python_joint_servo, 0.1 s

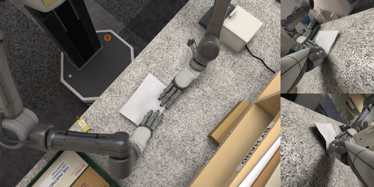R joints 30 38 -35 90 83 -69 -82, 608 -193 -13, 24 11 -96, -29 96 4, 39, tips 30 105 101, 29 155 104, 5 166 110, -19 156 105. L joints 68 42 -112 81 -19 16 60, 590 65 -13, 25 -9 -96, 20 98 -4, 40, tips 30 -104 101, 29 -155 104, 5 -166 110, -19 -156 105. Torso joints 850. Camera 623 -233 953, -15 17 -97, 75 66 -1
right.servo_j([0.522, 0.671, -0.619, 1.563, 1.445, -1.199, -1.435])
right.gripper.move(0.039)
right.move_thumb(0.030, 0.105, 0.101)
right.move_index(0.029, 0.155, 0.104)
right.move_middle(0.005, 0.166, 0.110)
right.move_ring(-0.019, 0.156, 0.105)
left.servo_j([1.186, 0.727, -1.953, 1.415, -0.330, 0.279, 1.043])
left.gripper.move(0.040)
left.move_thumb(0.030, -0.104, 0.101)
left.move_index(0.029, -0.155, 0.104)
left.move_middle(0.005, -0.166, 0.110)
left.move_ring(-0.019, -0.156, 0.105)
torso.move(0.850)

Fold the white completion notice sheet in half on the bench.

right.servo_j([0.521, 0.668, -0.621, 1.556, 1.443, -1.195, -1.441])
right.gripper.move(0.040)
right.move_thumb(0.030, 0.104, 0.102)
left.servo_j([1.181, 0.722, -1.953, 1.407, -0.329, 0.278, 1.039])
left.move_thumb(0.030, -0.104, 0.102)
left.move_index(0.029, -0.154, 0.104)
left.move_middle(0.005, -0.165, 0.111)
